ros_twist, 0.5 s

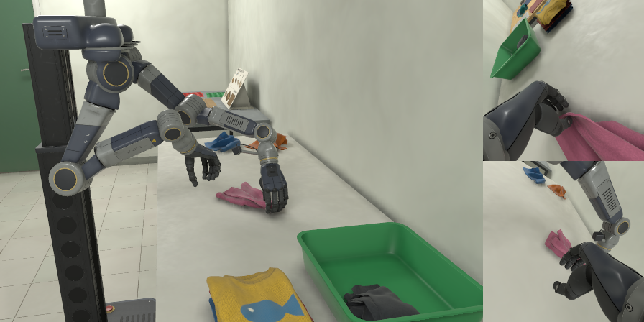R 310 -161 933, 6 6 -100, 70 71 9, 36, tips 15 21 124, 21 72 125, 4 72 125, -12 73 122, -27 75 109. L 523 -168 823, 0 11 -99, -1 99 11, 21, tips 15 -29 124, 20 -64 126, 4 -65 126, -14 -67 122, -29 -68 110. Base. Camera 222 -1361 1377, 17 94 -31, 98 -18 -1

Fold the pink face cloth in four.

right_twist: {linear: {x: 0.000, y: 0.000, z: 0.000}, angular: {x: 0.00, y: 0.00, z: 0.00}}
right_gripper: {position: 0.036}
right_thumb: {thumb_x: 0.000, thumb_y: 0.000, thumb_z: 0.000}
right_index: {index_x: 0.000, index_y: 0.000, index_z: 0.000}
right_middle: {middle_x: 0.000, middle_y: 0.000, middle_z: 0.000}
right_ring: {ring_x: 0.000, ring_y: 0.000, ring_z: 0.000}
right_little: {little_x: 0.000, little_y: 0.000, little_z: 0.000}
left_twist: {linear: {x: -0.001, y: -0.007, z: -0.001}, angular: {x: 0.00, y: 0.00, z: 0.00}}
left_gripper: {position: 0.036}
left_thumb: {thumb_x: 0.000, thumb_y: 0.000, thumb_z: 0.000}
left_index: {index_x: 0.000, index_y: -0.001, index_z: -0.001}
left_middle: {middle_x: 0.000, middle_y: -0.008, middle_z: -0.002}
left_ring: {ring_x: 0.003, ring_y: 0.004, ring_z: -0.003}
left_little: {little_x: 0.000, little_y: -0.001, little_z: -0.001}
cmd_vel: {linear: {x: 0.000, y: 0.000}, angular: {z: 0.000}}
